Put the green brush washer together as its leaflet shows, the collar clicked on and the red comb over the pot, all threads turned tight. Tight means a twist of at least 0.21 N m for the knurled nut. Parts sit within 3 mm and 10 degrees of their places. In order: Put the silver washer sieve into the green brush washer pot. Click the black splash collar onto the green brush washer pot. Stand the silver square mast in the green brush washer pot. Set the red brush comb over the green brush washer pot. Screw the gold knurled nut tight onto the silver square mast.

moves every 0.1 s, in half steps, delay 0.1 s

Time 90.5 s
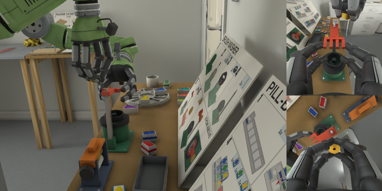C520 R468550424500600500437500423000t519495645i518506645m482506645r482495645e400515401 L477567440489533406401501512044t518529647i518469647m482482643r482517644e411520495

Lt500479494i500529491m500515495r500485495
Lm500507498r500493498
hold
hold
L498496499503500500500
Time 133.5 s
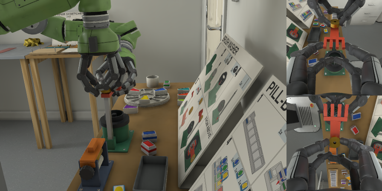C520 R474555415500600500599500484019t518484644i518519645m482492631r482487643e399507399 L478564439487549414401501516043t518529647i518470647m482493640r482506640e411516494

R494500501500528500500i498461476 Li502529490
R494498501500524500500i498461476 Li502529490
R496498499498516499500i497461476 Li502529490
Ri497461476 Li502529490
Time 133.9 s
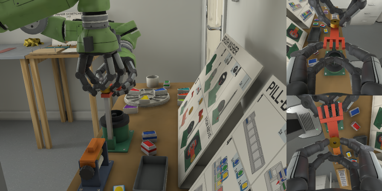C520 R473555416500600500594500467019t518483644i518519645m482492631r482487643e399506399 L478564439486549414401501516043t518529647i518470647m482493640r482506640e411516494

Ri497461476 Li502529490
R498500496500502500500i497461476 Li502529490
Rt500523488i497461477 Li502528490
Ri497462477 Li502528490
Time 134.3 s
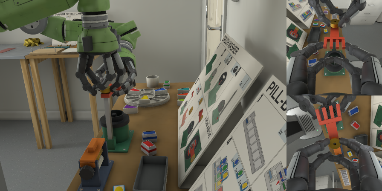C520 R473556416500600500594500465017t519484644i518518645m482492631r482487643e399506399 L478563439486549414401501516043t518529647i518470647m482493640r482506640e411516494

R498500499i497462477 L498498499i502528490
Ri497462477 Li502528490
Rt500528486i497458475m500490498r500533479 Li503528490
Ri498459475 Li503528490
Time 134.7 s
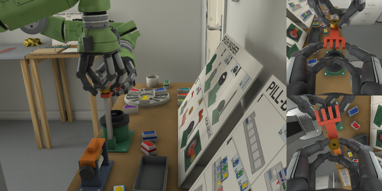C520 R473556416500600500594500465015t520485644i518517645m482492631r482487644e399506399 L478563439487549414401501516043t518529647i518470646m482493640r482506640e411516494

Rt499524489i498464480m500491499r500529483 L498500499t500482495i502524493m500502499r500498499
Rt499510496i499484494m500497500r500513494 Lt500492499i501510498m500501500r500499500
Rt500499500i500500499m500501500r500500499 Lt500501500i500499500m500499500r500501500
R496500495t500498499i500501500r500500499
Rt500498499i500501499m500502500r500499499 Lt500501499i500498500m500498500r500502500
Rt500498500i500501500m500503501r500499500 Lt500501499i500498500m500497500r500503500
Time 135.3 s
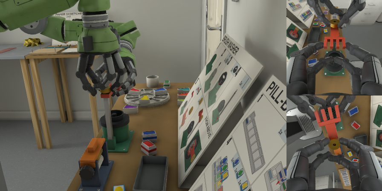C520 R473555416500600500594500465020t519482644i518519645m482492630r482484644e399506399 L478564439487549414401501516047t519532647i518469647m482492640r482508641e411516494

Rt500495501i500504500m500511506r500494500 Lt500503500i500496500m500494501r500506501
Rt499490502i500508501m500523512r500491501 Lt500509500i500491500m500479504r500521504
Rt499490502i500508501m500525512r500491502 Lt500510500i500491500m500475505r500525505
Rt499496501i500505501m500521509r500493502 Lt500505500i500494500m500479504r500521504
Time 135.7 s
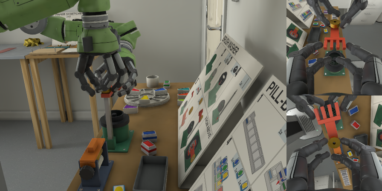C520 R473556416500600500594500465034t519474645i518525645m482508640r482478645e399506399 L478564438487550414401501516060t519538647i518463647m482479643r482521644e411516494

Rm500514505 Lt500499500i500499500m500488502r500513502
Li500502500m500494501
R497498500m500505501 L499498502i500502500
R497484498r500499500 L501492513
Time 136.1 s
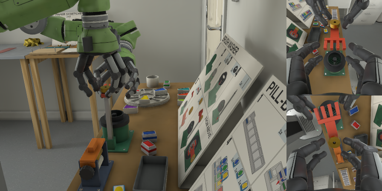C520 R473556416500600500594500465039t518472646i518528646m482526646r482473646e399506399 L478564439487550414401501516063t519540647i518460647m482462647r482538647e411516494

R498468496e504496501 L503482530m500499500r500501500
R504452495502504497500e509500501 L505470548
R515444493503512492500e514502501 L507458559
R539448487507528483500e518510499 L507452562500502500500
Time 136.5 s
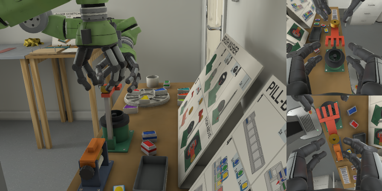C520 R474548415502600501593499463039t518473646i518528646m482528646r482472647e400505399 L479559446487550414401501515063t519540647i518461647m482461647r482538646e412514495

R564458480512546474500t500499500 L508454560
R572472476518558469500 L506462549
R572480476523560465500 L504472535
R569490476527560466500 L500486520
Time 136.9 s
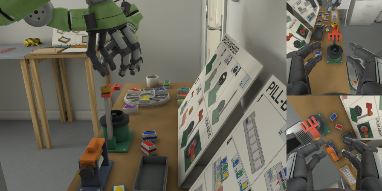C520 R487541411521598507574488434040t518472646i518528646m482528646r482472647e403509398 L481551457487550414401501516063t519540647i518461647m482461647r482539646e414510497

R570492474530560465500
R573498474533554467500
R578502475532546469500
R568504478524534478500
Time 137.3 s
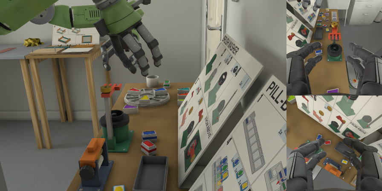C520 R503540406546588513539494408040t518472646i518528646m482528646r482472647e403514396 L481549459486550414401501516063t519540647i518461647m482461647r482539646e415509498

R550506482515520486500 L498498499
R526504492507510493500
R508502496
R498498499500500497500
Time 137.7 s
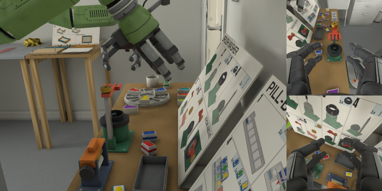C520 R513540403555582515526500403040t518472646i518528646m482528646r482472647e406515395 L481549459486550414401501516063t519540647i518461647m482461647r482539646e415509497

R497498500
hold
hold
hold
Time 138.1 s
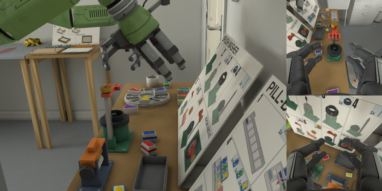C520 R513540403555582515526500404040t518472646i518528646m482528646r482472647e406515395 L481549459486550414401501516063t519540647i518461647m482461647r482539646e415509497

hold
hold
L497500500
hold
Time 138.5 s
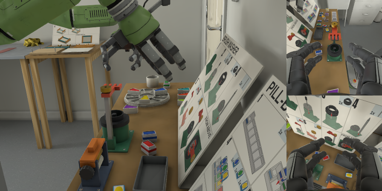C520 R513540403556582515526500404040t518472646i518528646m482528646r482472647e406515395 L481549459486550414401501516063t519540647i518461647m482461647r482539646e415509497

hold
hold
hold
hold
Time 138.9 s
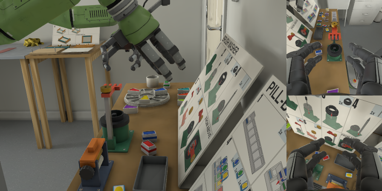C520 R513540403556582515526500404040t518472646i518528646m482528646r482472647e406515395 L481549459486550414401501516063t519540647i518461647m482461647r482539646e415509498

done
